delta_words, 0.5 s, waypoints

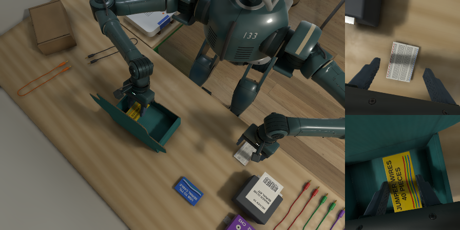R -156 861 368, -20 94 -28, -79 1 61, 49. L 265 893 211, -12 99 -12, -72 -1 70, 80. Base. Camera 1725, -2 93 37, 100 2 0

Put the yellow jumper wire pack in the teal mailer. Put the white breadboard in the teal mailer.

R down 60 tipaway 0 close 3 L right 1 down 35 away 1 cw 1 B500500500
